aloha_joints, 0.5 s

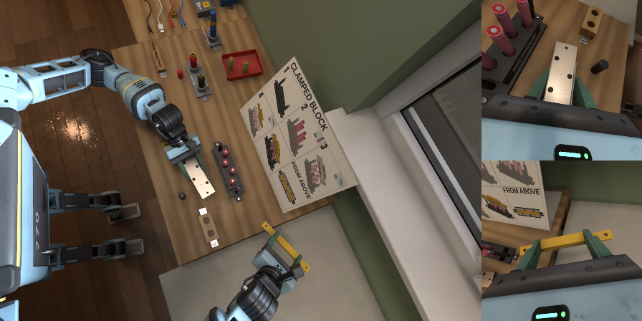R joints 98 41 -74 75 -101 45 -1, 722 -226 142, 63 41 -66, 54 -84 0, 79. L joints 65 40 -56 108 -109 56 -19, 501 74 29, 25 -68 -69, -94 -35 1, 49. Torso joints 446. Base. Camera 517 -154 919, 16 26 -95, 97 -21 11
[1.141, 0.700, -0.970, 1.881, -1.896, 0.971, -0.325, 0.45, 1.716, 0.717, -1.297, 1.311, -1.765, 0.783, -0.012, 0.72, 0.446, 0.000, 0.000, 0.000]

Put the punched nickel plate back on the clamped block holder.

[1.355, 0.602, -0.919, 1.697, -1.670, 1.161, -0.495, 0.35, 1.716, 0.718, -1.297, 1.310, -1.764, 0.783, -0.013, 0.63, 0.446, 0.000, 0.000, 0.000]
